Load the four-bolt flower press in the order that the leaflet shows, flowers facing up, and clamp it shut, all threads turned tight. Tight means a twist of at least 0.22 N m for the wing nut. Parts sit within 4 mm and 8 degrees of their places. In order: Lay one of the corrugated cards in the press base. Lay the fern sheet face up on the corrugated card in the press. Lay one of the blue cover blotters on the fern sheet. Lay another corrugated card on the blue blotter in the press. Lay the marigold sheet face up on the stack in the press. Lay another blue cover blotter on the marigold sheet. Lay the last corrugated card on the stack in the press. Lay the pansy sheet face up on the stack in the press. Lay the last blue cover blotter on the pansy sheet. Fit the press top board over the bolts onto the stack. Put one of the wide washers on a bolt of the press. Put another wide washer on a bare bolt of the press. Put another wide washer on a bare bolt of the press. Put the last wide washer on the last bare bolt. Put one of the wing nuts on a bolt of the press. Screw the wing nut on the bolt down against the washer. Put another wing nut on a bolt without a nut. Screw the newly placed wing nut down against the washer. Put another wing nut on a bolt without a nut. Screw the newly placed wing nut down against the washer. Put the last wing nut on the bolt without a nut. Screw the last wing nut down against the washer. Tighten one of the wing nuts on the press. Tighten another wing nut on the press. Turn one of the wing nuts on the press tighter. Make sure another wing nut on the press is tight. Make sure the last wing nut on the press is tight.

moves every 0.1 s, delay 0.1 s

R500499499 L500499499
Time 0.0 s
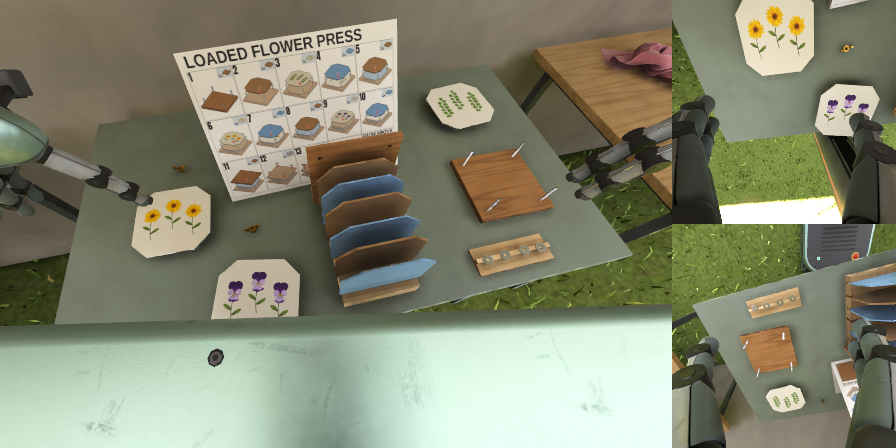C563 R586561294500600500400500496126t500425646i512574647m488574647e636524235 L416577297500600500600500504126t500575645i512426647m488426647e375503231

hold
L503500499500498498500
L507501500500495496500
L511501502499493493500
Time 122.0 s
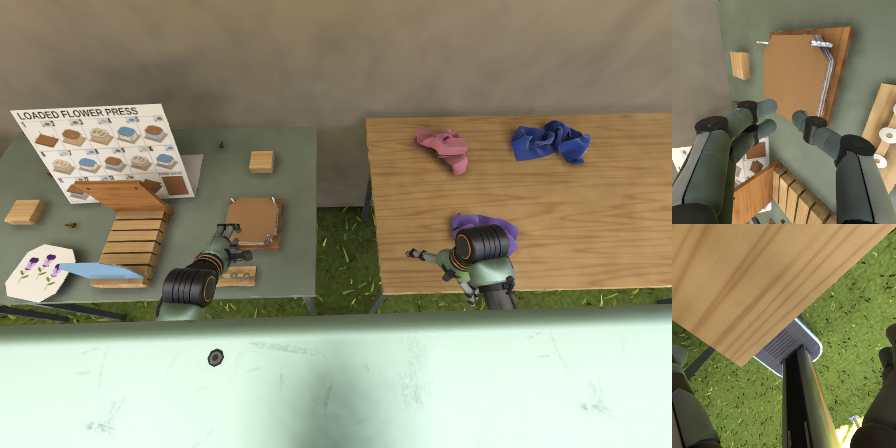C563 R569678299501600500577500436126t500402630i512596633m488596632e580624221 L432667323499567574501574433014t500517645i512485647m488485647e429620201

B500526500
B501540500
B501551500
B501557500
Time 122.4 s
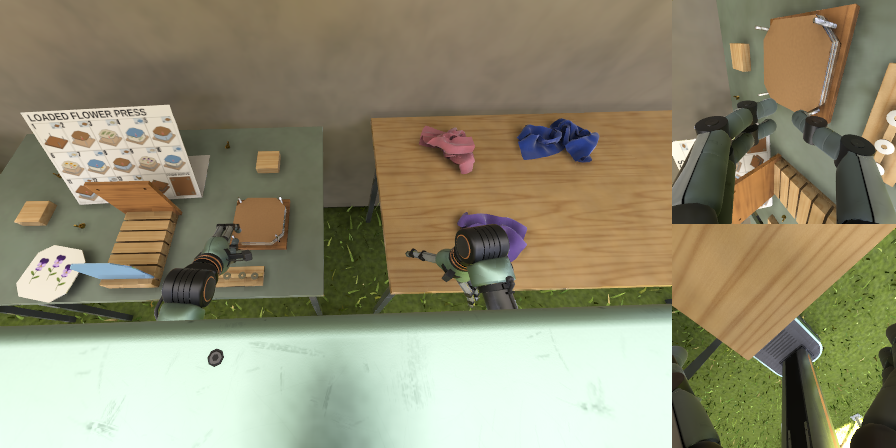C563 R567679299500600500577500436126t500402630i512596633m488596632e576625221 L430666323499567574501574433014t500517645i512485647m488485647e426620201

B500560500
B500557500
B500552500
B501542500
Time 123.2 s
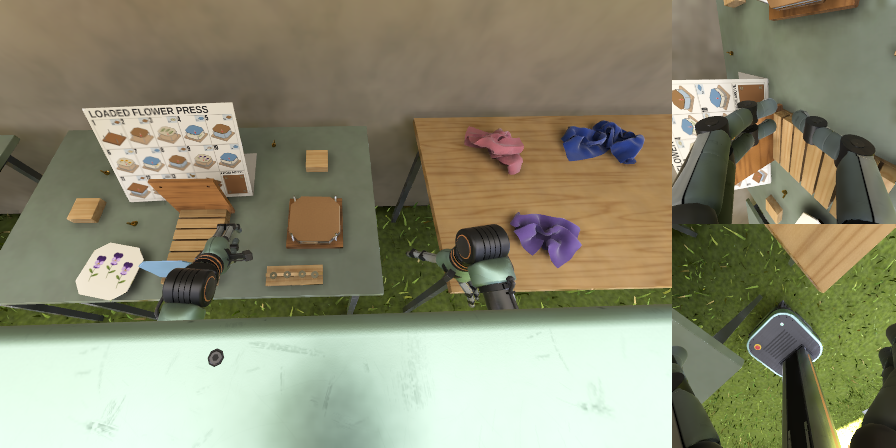C563 R570678299501600500577499436126t500402630i512596633m488596632e582624220 L433667323500567574502574433014t500517645i512485647m488485647e432620201

hold
hold
hold
hold
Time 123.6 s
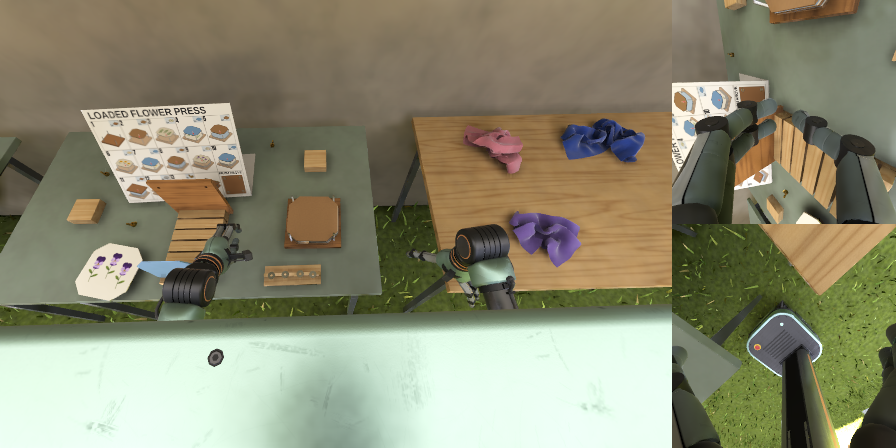C563 R568679299500600500577500436126t500402630i512596633m488596632e578624221 L431667323499567574501574433014t500517645i512485647m488485647e428620201

hold
hold
hold
hold
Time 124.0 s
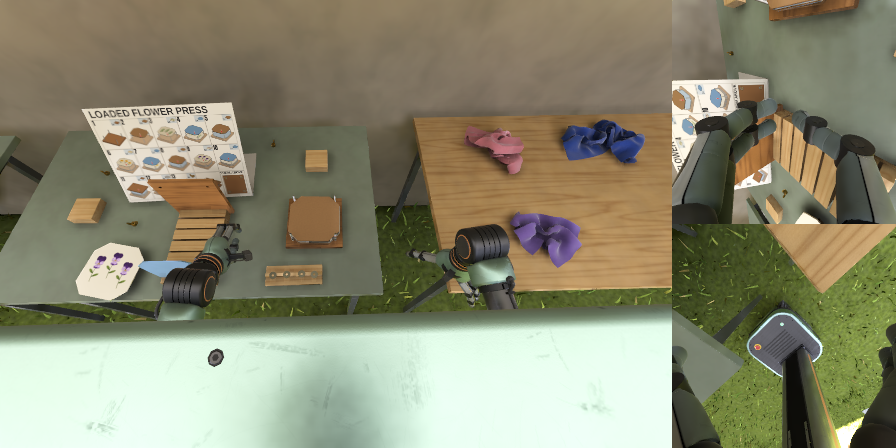C563 R569678299501600500577500436126t500402630i512596633m488596632e580624221 L432667323499567574501574433014t500517645i512485647m488485647e430620201

L477498507495494494500t500507500i500492500m500492500
L454498515489487487500t500516500i500484500m500484500
L442497519487484485500t500523500i500477500m500477500
L442498519487483486500t500526500i500473500m500473500
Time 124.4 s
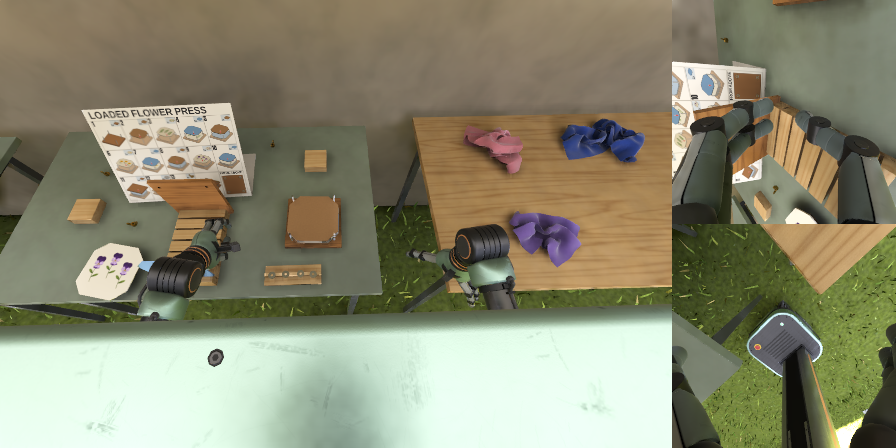C563 R569679299500600500577500436126t500402630i512596633m488596632e579624221 L422666326499573569514568428027t500523646i512479647m488479647e412619208

L442496519486482486500t500527500i500472500m500472500
L443495517486481487500t500525500i500472499m500472499
L443497512486480489500t500527499i500472499m500472499
L444500506486479489500t500525496i500476496m500476496
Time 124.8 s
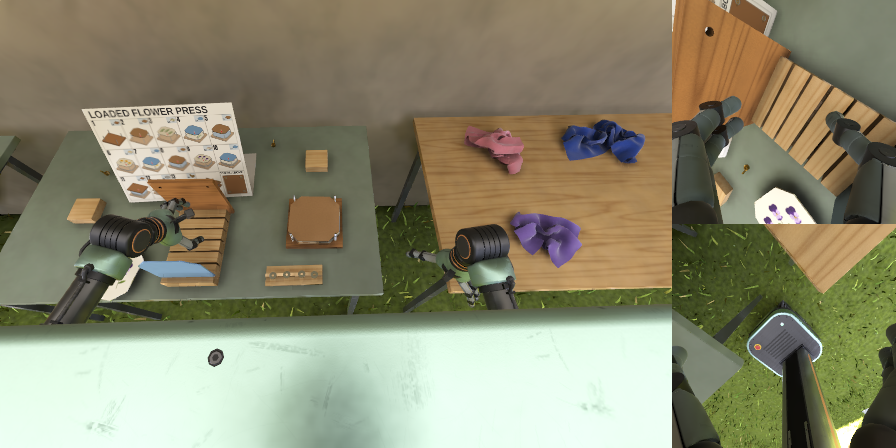C563 R569678299501600500577500436126t500402630i512596633m488596632e580624220 L397666334500585552547546425091t500555646i512446647m488446648e387607225

L442503497486478490500t500527490i500473489m500473489
L444506489486478492500t500524486i500475486m500476486
L446508481486478493500t500517489i500482489m500482489
L448509476487478494500t500508494
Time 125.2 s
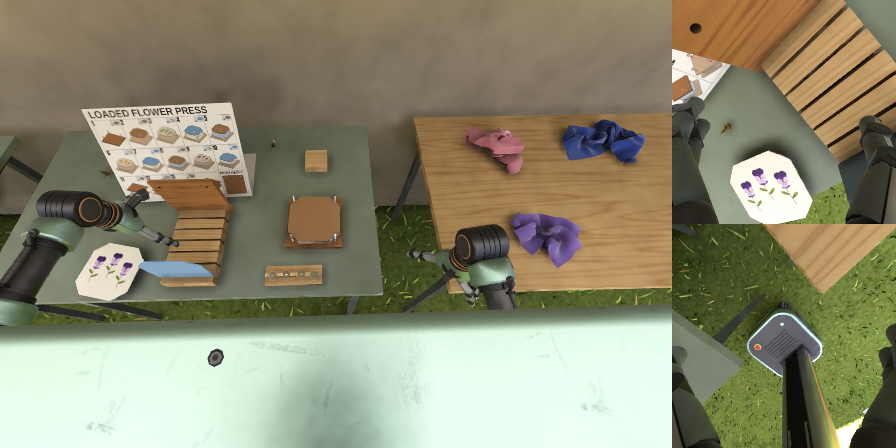C563 R569678299501600500577500436126t500402630i512596633m488596632e580624220 L372668333500595533575522437126t500587638i512414639m488415639e378600235

L450510474487478496500t500504497
L450511474487478497500
L450511474487478498500
L451511475487479499500
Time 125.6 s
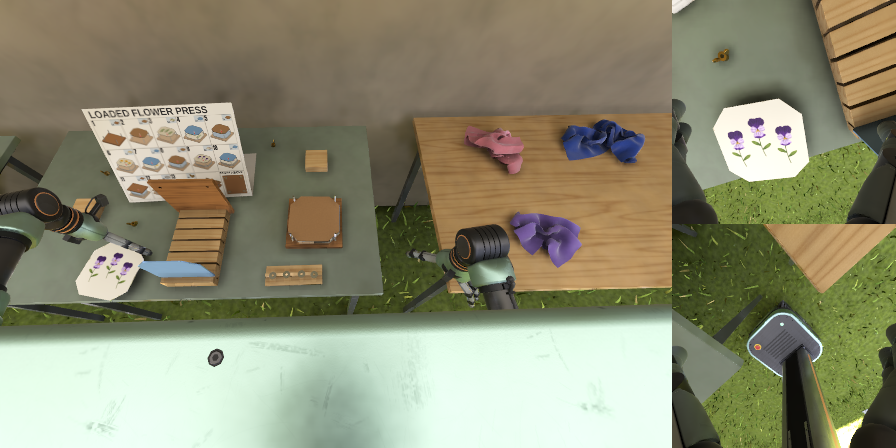C563 R569678299501600500577500436126t500402630i512596633m488596632e580624220 L352672323500599516591506459126t500596631i512406634m488405633e376596241

L469507483491486500500
L490502493
hold
hold
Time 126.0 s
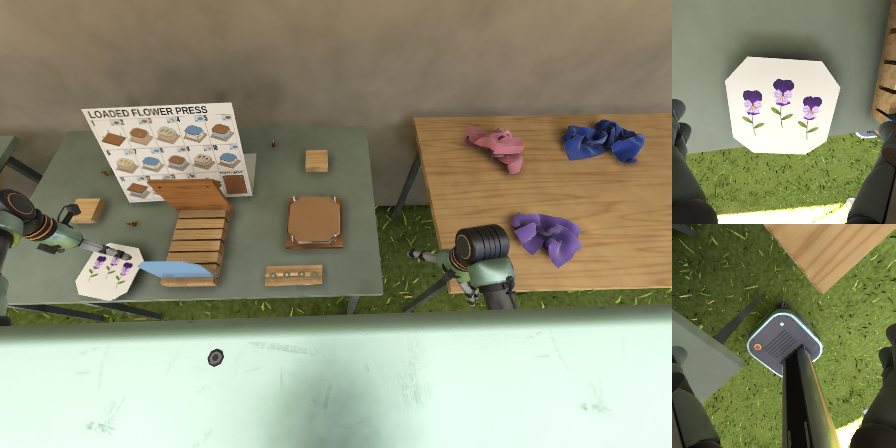C563 R569678299501600500577499436126t500402630i512596633m488596632e581624220 L336676314501600501599499483126t500596631i512406634m488405633e378597250

hold
hold
hold
hold
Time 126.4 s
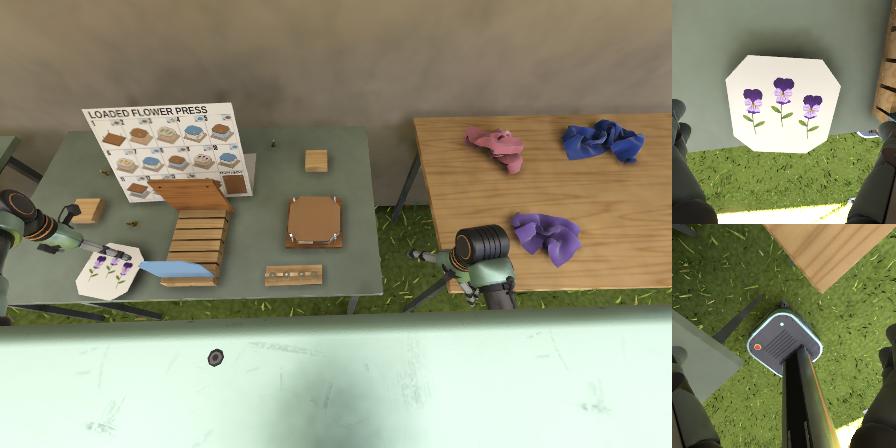C563 R569678299501600500577500436126t500402630i512596633m488596632e580624220 L336676315500600500598500483126t500596631i512406634m488405633e377597250

L502499499
hold
hold
hold
